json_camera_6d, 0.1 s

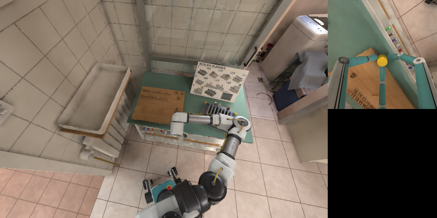R 101 150 1028, 8 11 99, -95 31 4, 29, tips 0 -20 200, 18 11 200, -18 11 199. Base. Camera 988, 0 -50 -86
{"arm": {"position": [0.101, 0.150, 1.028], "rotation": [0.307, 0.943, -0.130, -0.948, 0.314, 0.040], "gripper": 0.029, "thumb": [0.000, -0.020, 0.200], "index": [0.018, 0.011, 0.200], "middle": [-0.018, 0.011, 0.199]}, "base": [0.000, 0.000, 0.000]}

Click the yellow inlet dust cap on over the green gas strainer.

{"arm": {"position": [0.101, 0.150, 1.027], "rotation": [0.307, 0.943, -0.130, -0.948, 0.314, 0.040], "gripper": 0.022, "thumb": [0.000, -0.015, 0.200], "index": [0.013, 0.008, 0.200], "middle": [-0.014, 0.009, 0.199]}, "base": [0.000, 0.000, 0.000]}
